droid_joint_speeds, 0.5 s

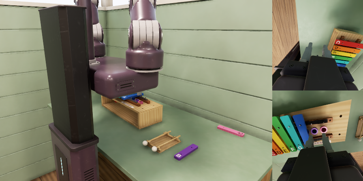R joints -53 45 34 73 1 28 56, 324 164 928, 1 1 -100, -6 -100 -2, 32. L joints 72 15 32 122 -1 11 15, 141 445 1015, 0 0 -100, 100 -6 0, 37. Torso joints 842. Base. Camera -423 -717 1298, 61 73 -30, 77 -64 0

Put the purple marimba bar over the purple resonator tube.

[0.34, -0.48, 0.41, 0.66, 0.01, -0.59, -0.40, 0.50, 0.00, 0.00, 0.00, 0.00, 0.00, 0.00, 0.00, 0.60, 0.000, 0.000, 0.000, 0.000]
